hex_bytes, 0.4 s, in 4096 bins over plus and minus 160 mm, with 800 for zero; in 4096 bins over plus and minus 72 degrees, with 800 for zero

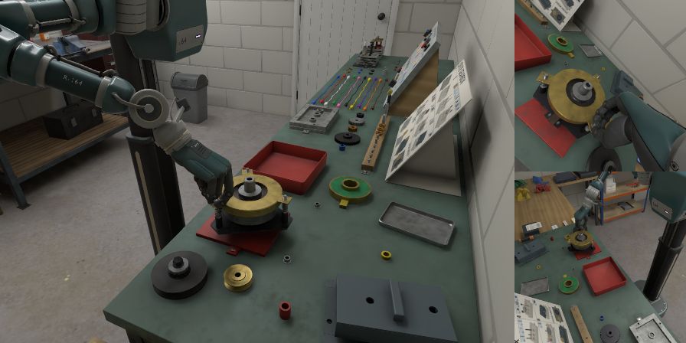R -98 414 595, 0 100 0, 97 0 -24, 4, tips 17 38 124, 24 60 125, 6 55 125, -10 41 57, -22 41 52. Base. Camera 534, -1 51 86, 100 2 0

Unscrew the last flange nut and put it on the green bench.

7F180A8028007FF595FFF7F180280B8008008008008008008018067F47FB80C7F4802800802
